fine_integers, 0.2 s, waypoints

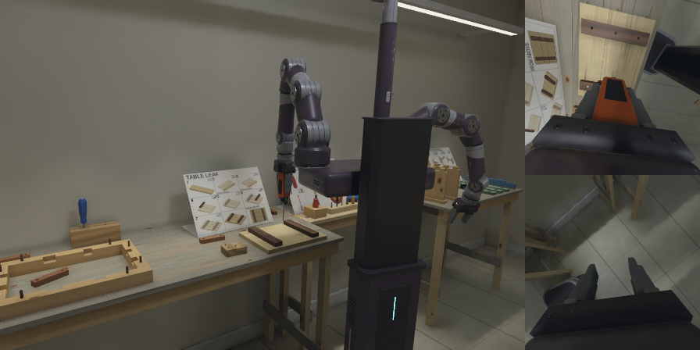R 142 -631 896, 45 -12 -88, -26 -96 0, 55. L 337 170 1054, 1 -2 -100, -97 -24 -1, 46. Base. Camera -1053 763 1414, 92 -33 -20, -33 -94 2
14179,-63094,89616,29661,-4005,7361,5530,33672,16977,105415,24711,-19260,354,4617,0,0,0

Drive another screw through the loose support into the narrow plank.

14196,-63120,89603,29657,-4011,7351,5530,31535,22261,105382,24756,-19301,214,3636,2,-12,2
